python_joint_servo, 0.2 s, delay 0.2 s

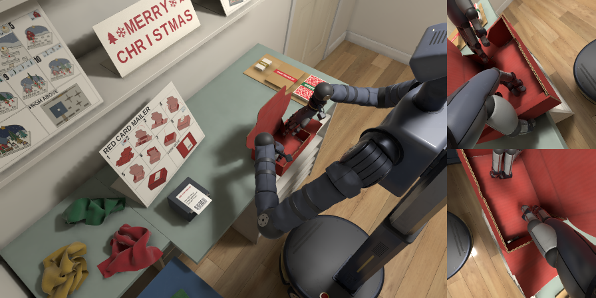R joints 32 24 -52 114 38 -99 21, 391 -72 921, -32 -26 -91, 70 58 -41, 28, tips 55 104 74, 30 147 92, -2 146 109, -18 145 97, -40 123 85. L joints 22 42 -43 111 64 -72 -39, 401 143 881, -1 12 -99, -13 98 12, 51, tips 15 -14 124, 24 -80 125, 7 -79 125, -10 -40 66, -21 -39 60. Torso joints 798. Base. Camera -45 852 2033, 44 -42 -79, -69 -73 0
right.servo_j([0.551, 0.425, -0.908, 1.992, 0.659, -1.733, 0.366])
right.gripper.move(0.028)
right.move_thumb(0.055, 0.104, 0.074)
right.move_index(0.030, 0.147, 0.092)
right.move_middle(-0.002, 0.146, 0.109)
right.move_ring(-0.018, 0.145, 0.097)
right.move_little(-0.040, 0.123, 0.085)
left.servo_j([0.383, 0.732, -0.749, 1.931, 1.109, -1.255, -0.681])
left.gripper.move(0.051)
left.move_thumb(0.015, -0.014, 0.124)
left.move_index(0.024, -0.080, 0.125)
left.move_middle(0.007, -0.079, 0.125)
left.move_ring(-0.010, -0.040, 0.066)
left.move_little(-0.021, -0.039, 0.060)
torso.move(0.798)
base.move(0.000, 0.000, 0.000)

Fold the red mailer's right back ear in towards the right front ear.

right.servo_j([0.566, 0.314, -0.927, 1.896, 0.577, -1.761, 0.499])
right.gripper.move(0.031)
right.move_index(0.022, 0.141, 0.100)
right.move_middle(0.012, 0.158, 0.095)
left.servo_j([0.384, 0.719, -0.771, 1.913, 1.075, -1.264, -0.676])
left.gripper.move(0.047)
left.move_thumb(0.015, -0.021, 0.123)
left.move_index(0.024, -0.086, 0.127)
left.move_middle(0.006, -0.080, 0.126)
torso.move(0.797)
